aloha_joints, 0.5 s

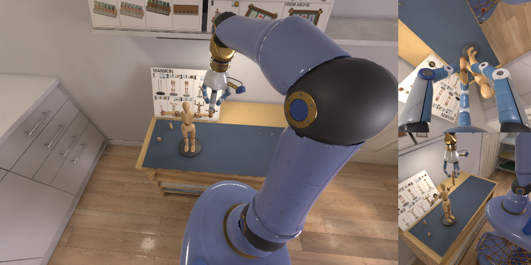R joints -4 10 16 95 2 76 -94, 446 144 363, -4 7 -100, -39 92 8, 29, tips 0 -23 146, 20 11 146, -19 11 146. Torso joints 576. Base. Camera 12 157 789, 57 5 -82, 9 -100 0
[-0.074, 0.179, 0.273, 1.658, 0.029, 1.327, -1.635, 0.21, 0.000, -0.023, 0.146, 0.020, 0.011, 0.146, -0.019, 0.011, 0.146, 0.576, 0.000, 0.000, 0.000]

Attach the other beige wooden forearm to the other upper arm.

[-0.086, 0.165, 0.277, 1.566, 0.006, 1.428, -1.611, 0.20, 0.000, -0.022, 0.146, 0.019, 0.011, 0.146, -0.019, 0.011, 0.147, 0.576, 0.000, 0.000, 0.000]
